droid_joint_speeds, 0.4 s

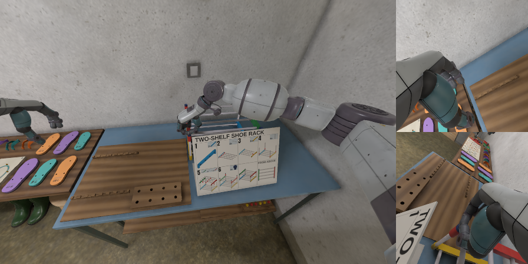R joints 93 41 -81 100 97 -58 -32, 667 -24 211, 1 1 -100, 8 100 1, 0, tips 24 49 131, 29 63 133, 9 55 79. L joints 84 88 -61 113 -104 63 -151, 615 511 335, -3 -2 -100, -100 -1 3, 70, tips 21 -13 153, 30 -103 154, 6 -103 155. Torso joints 513. Base. Head -7 43. Camera 170 -10 690, 72 -9 -69, -12 -99 0

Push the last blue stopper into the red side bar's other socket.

[0.04, 0.01, 0.03, 0.04, 0.02, -0.05, 0.04, 1.00, 0.000, 0.000, 0.000, 0.000, 0.000, 0.000, 0.000, 0.000, 0.000, 0.00, 0.01, 0.00, 0.01, 0.00, -0.01, 0.00, 0.41, 0.000, 0.000, 0.000, 0.000, 0.000, 0.000, 0.000, 0.000, 0.000, 0.001, 0.000, 0.000, 0.000, 0.00, 0.00]
